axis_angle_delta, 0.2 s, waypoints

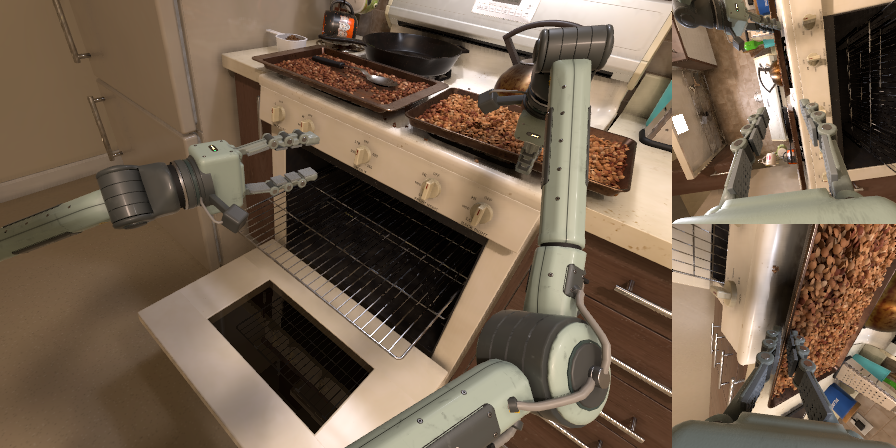R 606 -700 944, 45 -38 -81, 62 -52 59, 9. L 561 -312 951, 53 -85 -3, -4 1 -100, 48. Camera 78 -314 1220, 77 -9 -63, -5 -100 9

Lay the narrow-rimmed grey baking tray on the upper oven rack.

right position: -0.1 0.1 0.0; rotation: -0.81 -0.47 0.34 0.3; gripper: 0.0
left position: 0.3 -0.7 -0.4; rotation: -0.08 -0.94 0.32 1.6; gripper: 4.9
